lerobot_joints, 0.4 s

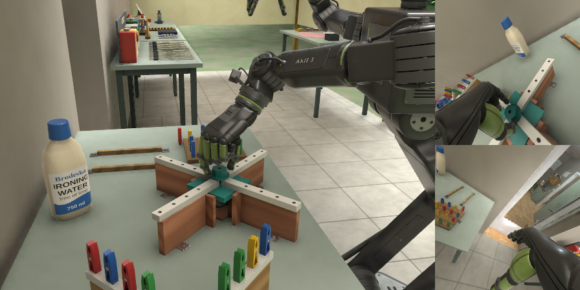R joints 98 80 -44 114 -87 108 -148, 353 -382 383, 0 0 -100, 100 0 0, 96, tips 15 -12 123, 21 106 124, 4 106 125, -13 107 122, -28 104 102. L joints 104 60 -113 111 54 -73 91, 514 315 111, 1 -1 -100, -86 -50 -1, 24, tips 14 -20 124, 15 -75 125, 6 -44 74, -10 -40 66, -22 -39 59. Torso joints 428. Base. Camera 506 1062 464, 1 -93 -38, -100 -1 0
{"right_j1.pos": 98.1, "right_j2.pos": 80.3, "right_j3.pos": -44.3, "right_j4.pos": 114.0, "right_j5.pos": -87.1, "right_j6.pos": 107.7, "right_j7.pos": -147.6, "right_grip.pos": 100, "right_thumb_x.pos": 14.9, "right_thumb_y.pos": -12.1, "right_thumb_z.pos": 123.1, "right_index_x.pos": 21.1, "right_index_y.pos": 105.7, "right_index_z.pos": 124.2, "right_middle_x.pos": 3.9, "right_middle_y.pos": 106.3, "right_middle_z.pos": 125.3, "right_ring_x.pos": -12.5, "right_ring_y.pos": 106.7, "right_ring_z.pos": 121.6, "right_little_x.pos": -28.2, "right_little_y.pos": 104.4, "right_little_z.pos": 102.2, "left_j1.pos": 104.0, "left_j2.pos": 59.6, "left_j3.pos": -113.3, "left_j4.pos": 111.2, "left_j5.pos": 54.1, "left_j6.pos": -72.9, "left_j7.pos": 90.7, "left_grip.pos": 25, "left_thumb_x.pos": 14.5, "left_thumb_y.pos": -19.9, "left_thumb_z.pos": 123.9, "left_index_x.pos": 14.8, "left_index_y.pos": -74.6, "left_index_z.pos": 125.0, "left_middle_x.pos": 6.3, "left_middle_y.pos": -43.5, "left_middle_z.pos": 74.3, "left_ring_x.pos": -9.8, "left_ring_y.pos": -40.0, "left_ring_z.pos": 65.8, "left_little_x.pos": -21.5, "left_little_y.pos": -39.4, "left_little_z.pos": 59.4, "t1.pos": 427.6, "forward.pos": 0.0, "left.pos": 0.0, "turn_left.pos": 0.0}

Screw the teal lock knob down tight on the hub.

{"right_j1.pos": 101.8, "right_j2.pos": 80.8, "right_j3.pos": -48.4, "right_j4.pos": 114.0, "right_j5.pos": -86.6, "right_j6.pos": 106.9, "right_j7.pos": -147.7, "right_grip.pos": 100, "right_thumb_x.pos": 14.9, "right_thumb_y.pos": -12.0, "right_thumb_z.pos": 123.1, "right_index_x.pos": 21.1, "right_index_y.pos": 105.6, "right_index_z.pos": 124.3, "right_middle_x.pos": 3.9, "right_middle_y.pos": 106.3, "right_middle_z.pos": 125.3, "right_ring_x.pos": -12.6, "right_ring_y.pos": 106.7, "right_ring_z.pos": 121.6, "right_little_x.pos": -28.2, "right_little_y.pos": 104.3, "right_little_z.pos": 102.2, "left_j1.pos": 99.9, "left_j2.pos": 42.9, "left_j3.pos": -109.2, "left_j4.pos": 94.9, "left_j5.pos": 68.4, "left_j6.pos": -101.8, "left_j7.pos": 132.2, "left_grip.pos": 25, "left_thumb_x.pos": 13.9, "left_thumb_y.pos": -19.5, "left_thumb_z.pos": 124.0, "left_index_x.pos": 14.9, "left_index_y.pos": -75.0, "left_index_z.pos": 125.0, "left_middle_x.pos": 6.3, "left_middle_y.pos": -43.6, "left_middle_z.pos": 74.5, "left_ring_x.pos": -9.8, "left_ring_y.pos": -39.9, "left_ring_z.pos": 65.8, "left_little_x.pos": -21.4, "left_little_y.pos": -39.7, "left_little_z.pos": 59.0, "t1.pos": 427.1, "forward.pos": 0.1, "left.pos": -0.1, "turn_left.pos": 0.0}
